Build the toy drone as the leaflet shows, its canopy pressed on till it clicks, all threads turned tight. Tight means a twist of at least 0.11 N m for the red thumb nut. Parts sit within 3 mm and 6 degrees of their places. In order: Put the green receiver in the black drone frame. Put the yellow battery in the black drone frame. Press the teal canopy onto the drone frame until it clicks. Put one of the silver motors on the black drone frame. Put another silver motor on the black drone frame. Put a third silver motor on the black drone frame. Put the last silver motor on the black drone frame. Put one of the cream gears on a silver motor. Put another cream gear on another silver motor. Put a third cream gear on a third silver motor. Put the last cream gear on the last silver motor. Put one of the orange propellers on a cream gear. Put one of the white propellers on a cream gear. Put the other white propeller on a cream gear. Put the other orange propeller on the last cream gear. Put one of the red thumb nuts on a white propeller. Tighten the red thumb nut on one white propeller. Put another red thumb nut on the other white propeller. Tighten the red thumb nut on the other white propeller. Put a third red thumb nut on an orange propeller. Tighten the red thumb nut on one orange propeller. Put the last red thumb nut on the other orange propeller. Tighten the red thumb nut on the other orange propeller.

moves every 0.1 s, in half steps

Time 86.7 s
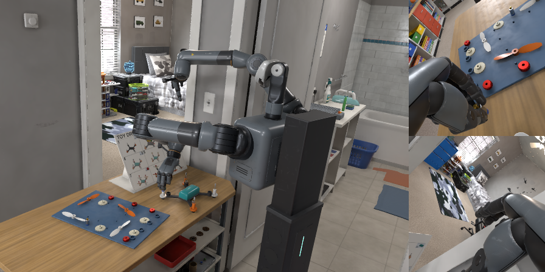C519 R469587679511590542470463588096t517487622i529606623m506607625r482607621e559538623 L470680594499600501529500596005t517464624i524442625m506442625r486457557e451594547

L618498544499512498500e531508582
Re500500500 L615500548499512498500e543500591
L613502552500510500500e553512592
Re500494500 L612504557502510499500e562506591
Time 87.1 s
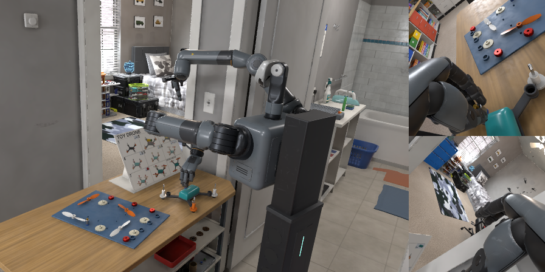C519 R469587679511590542470463588096t517487622i529606623m506607625r482607621e559537623 L495680605499600500537500593005t517464624i524442625m506442625r486457557e460596567

L609510557501510497500e574506591
L599512556500508500500e574514576
L584516551502506499500e569520561
L560524535502506499500
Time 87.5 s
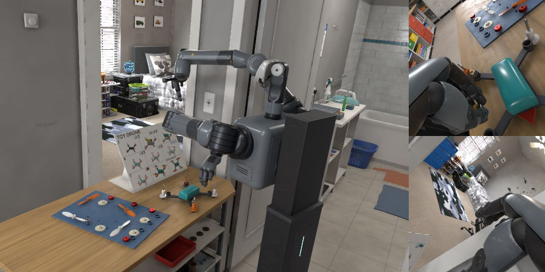C519 R469587679511590542470463588096t517487622i529606623m506607625r482607621e559538623 L517683617499600499543501591005t517464624i524442625m506442625r486457557e476599584

L531530519
L511526507
L503514501
hold
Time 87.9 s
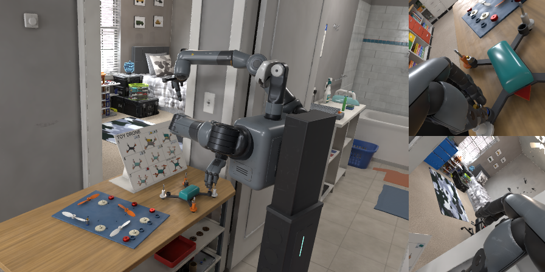C519 R469587679511590542470463588096t517487622i529606623m506607625r482607621e559538623 L521688619500600500544500590005t517464624i524442625m506442625r486457557e481603587

hold
hold
L502502499
L503506498
L504508495
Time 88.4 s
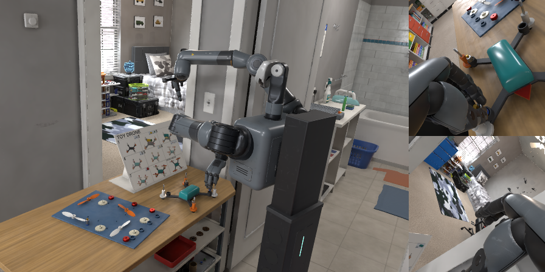C519 R469587679511590542470463588096t517487622i529606623m506607625r482607621e559538623 L521688619500600500544500590005t517464624i524442625m506442625r486457557e481603587

L501510494
L501510494
L501510494
L501510497
